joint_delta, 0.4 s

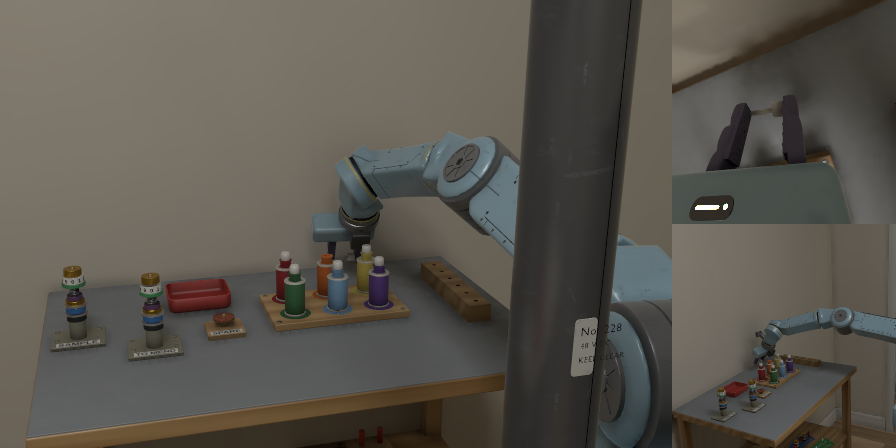R joints 8 78 41 35 -74 54 -161, 883 5 845, 54 -9 -84, -16 -99 0, 34. Torso joints 495. Base. Camera -416 413 1297, 92 -27 -28, -28 -96 0

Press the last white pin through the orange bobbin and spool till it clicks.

R536369471715485462647487
